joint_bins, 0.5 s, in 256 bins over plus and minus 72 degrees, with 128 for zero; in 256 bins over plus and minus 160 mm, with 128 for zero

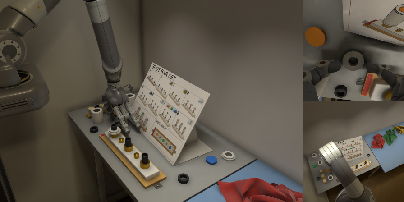R joints -21 48 -7 124 29 11 61, 456 102 27, 0 0 -100, 20 -98 0, 52, tips 0 -39 162, 30 124 157, 0 37 164, -30 124 158. Torso joints 869. Camera 76 -922 664, 43 78 -45, 87 -49 -2

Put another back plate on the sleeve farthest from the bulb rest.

129 131 130 127 129 126 128 84 128 130 127 128 128 128 128 125 126 128 128 128 128
